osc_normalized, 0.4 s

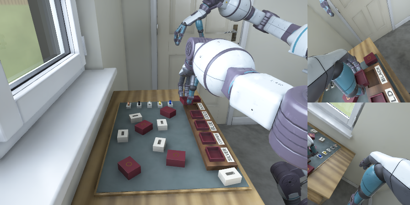R 589 -512 264, 0 0 -100, 100 0 0, 119, tips 21 -14 152, 30 130 154, 6 130 155. L 664 -187 80, 9 7 -99, -13 99 6, 51, tips 21 -21 153, 34 -92 154, 9 -92 154. Base. Camera 843 619 452, -4 -90 -44, -100 5 -1

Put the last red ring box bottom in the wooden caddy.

[0.000, 0.000, 0.000, 0.000, 0.000, 0.000, -1.00, 0.000, 0.000, 0.000, 0.000, 0.000, 0.000, 0.000, 0.000, 0.000, -0.138, -0.006, -0.058, 0.012, -0.007, -0.184, 0.40, 0.000, 0.000, 0.000, 0.000, 0.000, 0.000, 0.000, 0.000, 0.000, 0.000, 0.000, 0.000]
